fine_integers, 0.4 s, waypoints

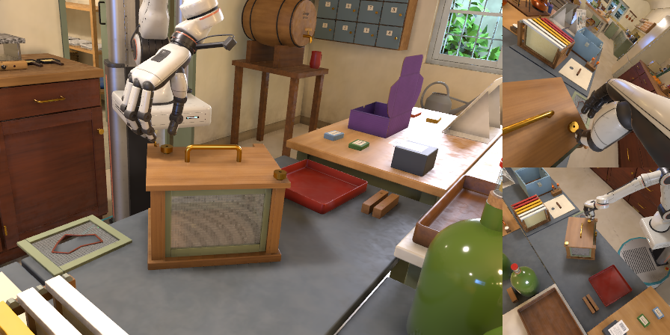R 635 -156 979, -1 1 -100, 30 -95 -1, 40, tips 22 36 177, 30 97 178, 6 97 178, -18 98 173, -39 100 155. Base. Camera 1534 -450 1282, -79 48 -38, 49 87 8
63511,-15615,97948,-30924,-4778,180,4023,2155,3573,17672,2992,9735,17790,577,9716,17783,-1785,9776,17257,-3925,10034,15508,0,0,0

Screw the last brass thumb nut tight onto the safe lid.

64412,-14216,94400,-30933,-4762,172,4043,2168,3550,17675,2991,9737,17787,579,9755,17783,-1784,9727,17255,-3951,10078,15508,14,3,1
